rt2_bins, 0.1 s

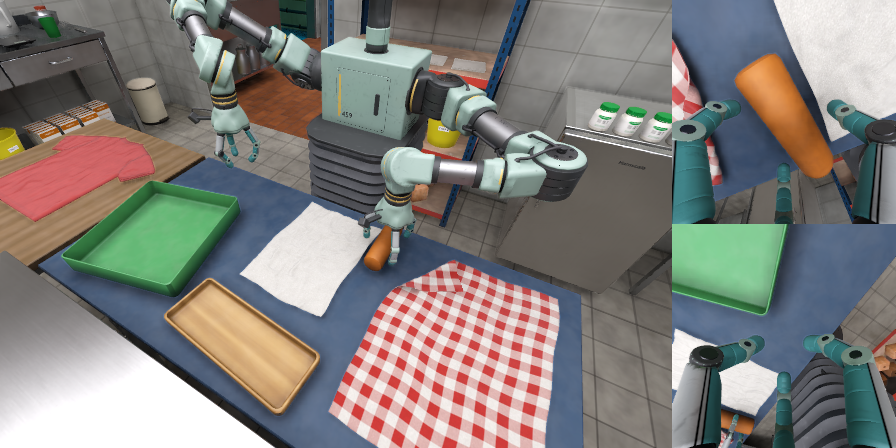R 399 -228 171, 0 0 -100, -100 1 0, 51, tips 0 -34 147, 29 17 147, -29 17 147. L 372 229 43, 0 0 -100, 0 -100 0, 107, tips 0 62 146, 53 -31 146, -53 -31 146. Base. Camera 927 373 647, -63 -34 -70, -49 87 1

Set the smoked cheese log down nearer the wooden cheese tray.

0 128 128 128 128 128 128 163 128 128 128 128 128 128 128 128 128 128 128 127 128 128 128 108 128 125 128 125 130 128 131 130 128 128 128 128
